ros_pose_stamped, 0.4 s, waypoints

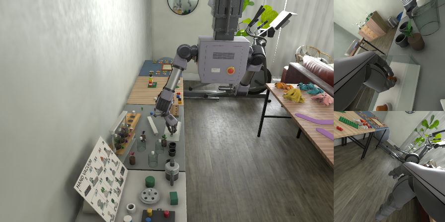R 620 -250 203, 0 0 -100, 100 0 0, 96, tips 15 -12 123, 26 105 124, 5 106 125, -16 106 122, -40 102 103. L 118 296 44, 10 -9 -99, 69 72 0, 7, tips 15 -36 124, 22 -59 125, 5 -56 124, -12 -42 56, -28 -40 52. Base. Camera -1537 257 1092, 89 4 -46, 5 -100 1
right_pose: {position: {x: 0.6196, y: -0.2500, z: 0.2030}, orientation: {x: -0.707, y: -0.707, z: 0.000, w: 0.000}}
right_gripper: {position: 0.0960}
right_thumb: {thumb_x: 0.0150, thumb_y: -0.0121, thumb_z: 0.1231}
right_index: {index_x: 0.0259, index_y: 0.1054, index_z: 0.1244}
right_middle: {middle_x: 0.0050, middle_y: 0.1063, middle_z: 0.1253}
right_ring: {ring_x: -0.0161, ring_y: 0.1062, ring_z: 0.1217}
right_little: {little_x: -0.0397, little_y: 0.1020, little_z: 0.1032}
left_pose: {position: {x: 0.1184, y: 0.2963, z: 0.0442}, orientation: {x: 0.374, y: 0.925, z: -0.024, w: 0.064}}
left_gripper: {position: 0.0068}
left_thumb: {thumb_x: 0.0151, thumb_y: -0.0358, thumb_z: 0.1241}
left_index: {index_x: 0.0215, index_y: -0.0594, index_z: 0.1250}
left_middle: {middle_x: 0.0050, middle_y: -0.0557, middle_z: 0.1241}
left_ring: {ring_x: -0.0117, ring_y: -0.0422, ring_z: 0.0565}
left_little: {little_x: -0.0276, little_y: -0.0396, little_z: 0.0517}
base: {forward: 0.0000, left: 0.0000, turn_left: 0.000}

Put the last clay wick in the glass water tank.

left_pose: {position: {x: 0.1188, y: 0.2969, z: 0.0480}, orientation: {x: 0.372, y: 0.926, z: -0.024, w: 0.065}}
left_gripper: {position: 0.0119}
left_thumb: {thumb_x: 0.0150, thumb_y: -0.0323, thumb_z: 0.1238}
left_index: {index_x: 0.0216, index_y: -0.0630, index_z: 0.1249}
left_middle: {middle_x: 0.0050, middle_y: -0.0605, middle_z: 0.1246}
left_ring: {ring_x: -0.0118, ring_y: -0.0423, ring_z: 0.0567}
left_little: {little_x: -0.0277, little_y: -0.0391, little_z: 0.0528}
